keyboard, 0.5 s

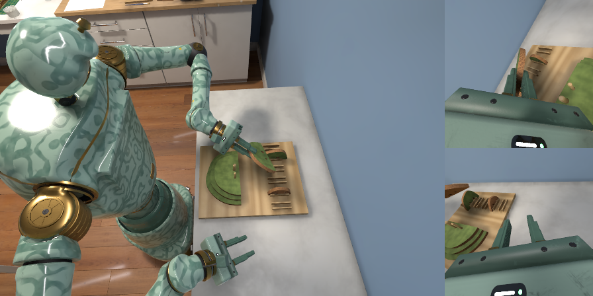R 36 703 98, 79 49 37, 42 -1 -91, 34. L 69 677 394, 83 40 -40, -53 78 -32, 11. Base. Camera 855, -4 85 52, 100 4 0

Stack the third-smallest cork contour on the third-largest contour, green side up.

L> a49 f12 s2 i10 e6 l16 x11
